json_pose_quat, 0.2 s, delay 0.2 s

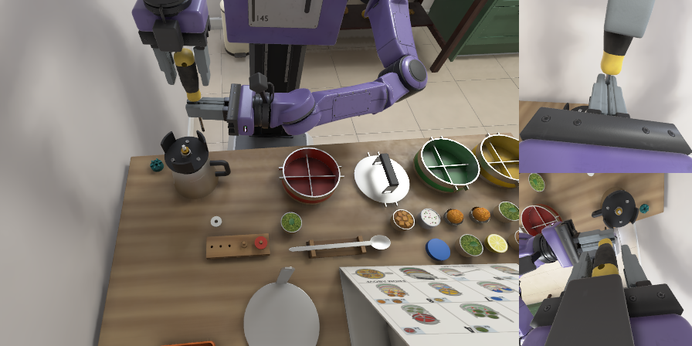R 511 -183 339, 0 0 -100, -2 -100 0, 50. L 511 -190 256, -1 -100 0, -100 1 0, 5. Base. Camera 896 -50 674, -50 -1 -87, -3 100 1
{"right": {"position": [0.511, -0.183, 0.339], "rotation": [0.002, -1.000, 0.009, -0.001], "gripper": 0.050}, "left": {"position": [0.511, -0.190, 0.256], "rotation": [0.502, 0.497, -0.504, 0.496], "gripper": 0.005}, "base": [0.000, 0.000, 0.000]}

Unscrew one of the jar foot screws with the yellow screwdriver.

{"right": {"position": [0.512, -0.183, 0.339], "gripper": 0.000}, "left": {"position": [0.511, -0.190, 0.257], "gripper": 0.000}}
